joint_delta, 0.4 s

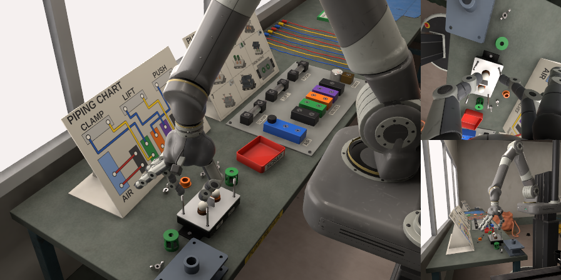R joints -18 23 -3 132 -5 29 -4, 438 106 915, 1 0 -100, 99 17 1, 35, tips 0 -31 176, 30 121 160, 0 28 178, -30 122 160. Torso joints 802. Camera 7 796 1671, 39 -70 -60, -88 -48 0

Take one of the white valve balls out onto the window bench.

R529539477527566429575499t500500500i500502497m500500500r500503497
